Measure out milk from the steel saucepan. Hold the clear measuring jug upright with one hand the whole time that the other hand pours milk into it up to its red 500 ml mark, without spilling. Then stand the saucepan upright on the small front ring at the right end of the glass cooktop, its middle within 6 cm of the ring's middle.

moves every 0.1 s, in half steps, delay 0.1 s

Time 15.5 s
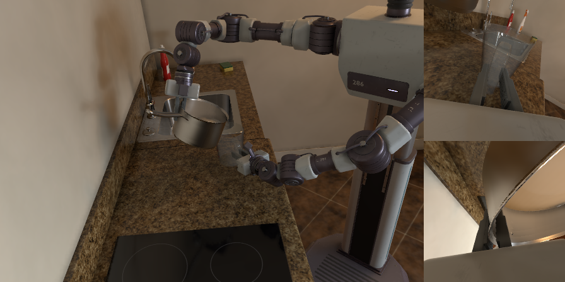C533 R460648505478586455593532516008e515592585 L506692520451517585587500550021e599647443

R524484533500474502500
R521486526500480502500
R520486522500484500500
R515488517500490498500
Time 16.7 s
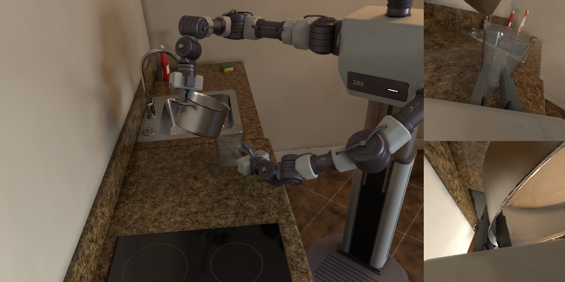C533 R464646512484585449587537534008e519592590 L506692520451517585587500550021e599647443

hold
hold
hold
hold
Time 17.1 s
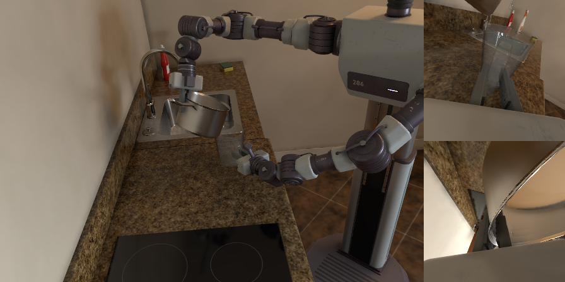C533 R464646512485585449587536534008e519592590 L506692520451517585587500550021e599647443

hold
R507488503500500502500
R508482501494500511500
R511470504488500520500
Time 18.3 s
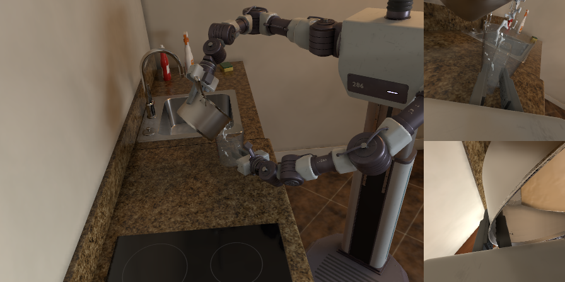C533 R470639515454559433563574522008e542593612 L506692520451517585587500550021e599647443

R509494504500500500500
R509490504499500504500
R509490504499500504500
R511492504498500502500
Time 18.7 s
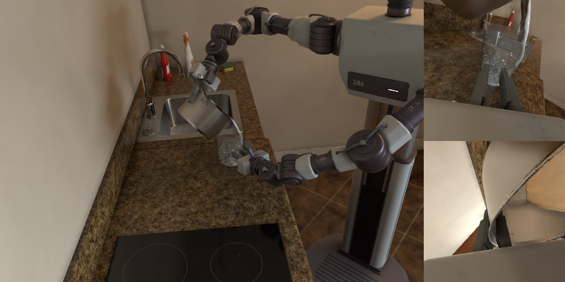C533 R470639515453557433562576521007e543595613 L506692520451517585587500550021e599647443

R509490504498500502500
R509492504498500502500
R509490504499500504500
R511492504499500504500
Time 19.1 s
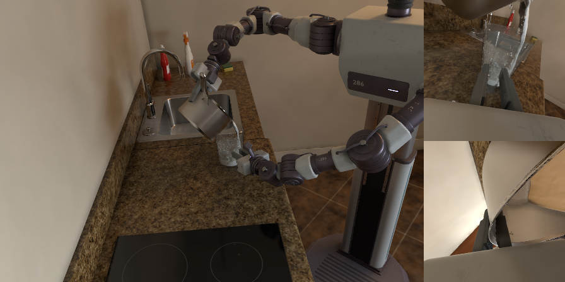C533 R471639515451554432559578519007e545595614 L506692520451517585587500550022e599647443

R511490504497500504500
R511490504498500502500
R511490504497500504500
hold
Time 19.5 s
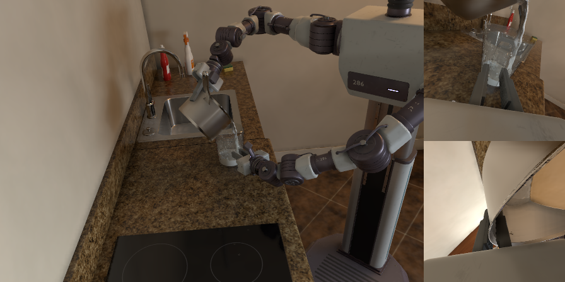C533 R472638516449552431557580518007e547596616 L506692520451517585587500550022e599647443

R511492504497500504500
R509490504497500504500
R511492504499500506500
R511490504499500504500
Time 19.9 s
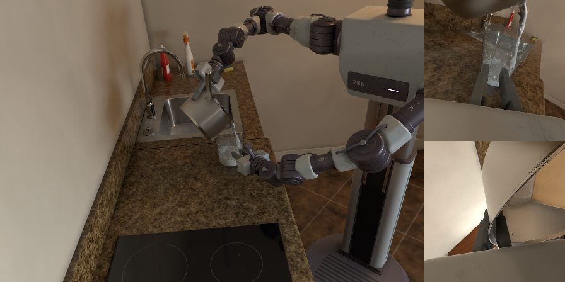C533 R473637517447548430554583516007e550596617 L506692520451517585587500550022e599647443

R513490505497500504500
R511490504497498506500
R511492504497500506500
R511492504497500506500
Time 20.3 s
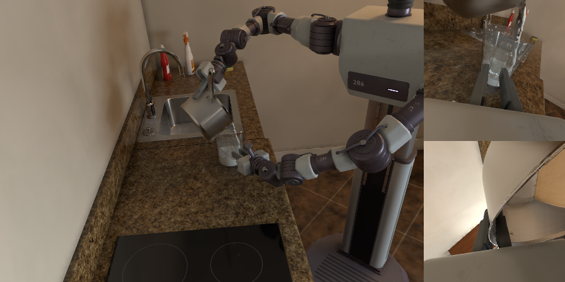C533 R474637517446545429550585515007e552597618 L506692520451518585587500550022e599647443

R511490504497500504500
R513490505497500506500
R513490505497500506500
R513492505497500506500
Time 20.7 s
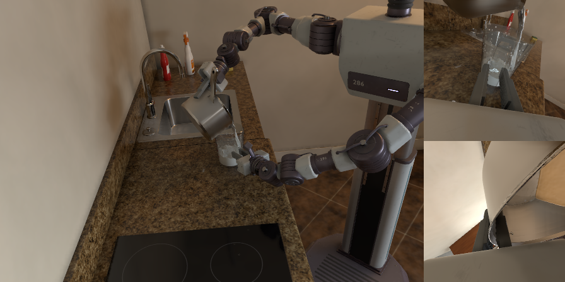C533 R476636518444541428547587513007e555598619 L506692520451518585587500550022e599647443

R511492504497500506500
R513490505497500506500
R513490505497500506500
R515490507497500507500
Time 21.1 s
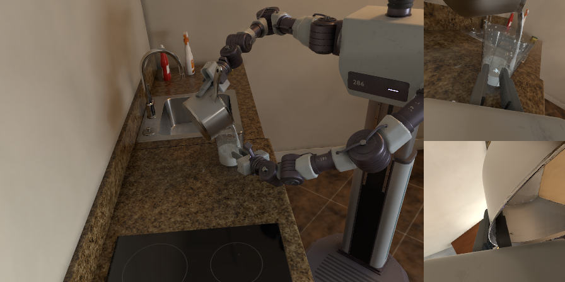C533 R477636519442538428543589512007e558599620 L506692520451518585587500550022e599647443

R513492505495500507500
R513492507495500507500
R515492505495500507500
R515490505497500507500
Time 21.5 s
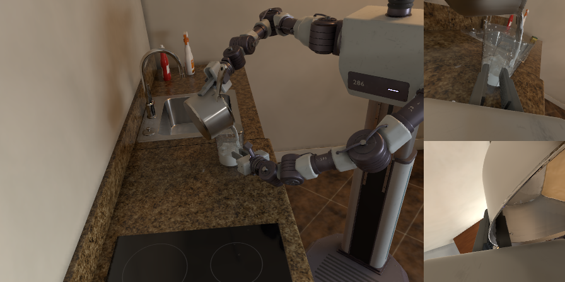C533 R479635520440532426539592509007e561601622 L506692520451518585587500550022e599647443

R515492505497500507500
R515490507497500507500
R517492507494500509500
R517492507494500509500
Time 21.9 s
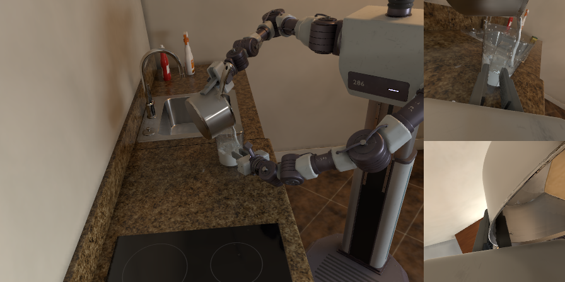C533 R481634521439527426534594506007e565603623 L506692520451518585587500550022e598647443

R517492507494500509500
R517492505494500509500
R515494505497500507500
R502496498500498498500
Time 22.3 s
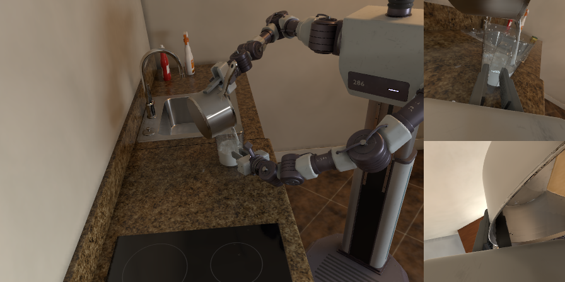C533 R483634522437521425528596503007e569606624 L506692520451518585587500550022e598647443

R486498489507498485500
R469504482513500474500
R462508476518500469500
R461510478518500467500
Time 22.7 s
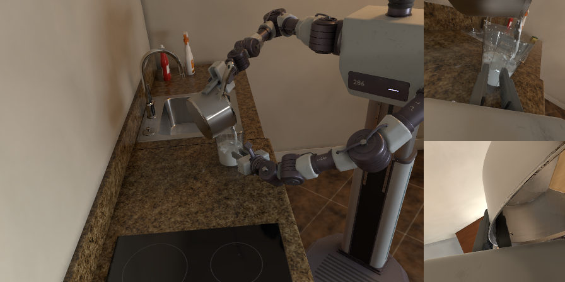C533 R479635520441533426540591509007e559598621 L507692520451518585587500550022e598647443

R463510479517500466500
R467510482517502466500
R470510484516502468500
R480504488513500476500
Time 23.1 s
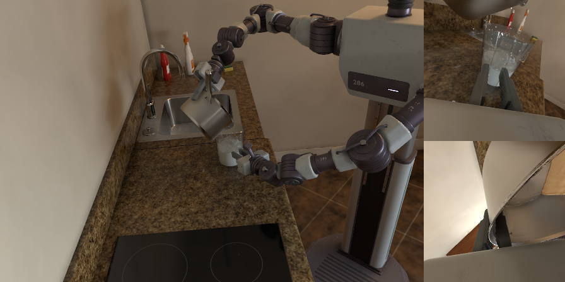C533 R472639516452555432560577520007e543593613 L506692520451518585587500550022e599647443

R489498492509500483500
hold
hold
R506494501500500498500
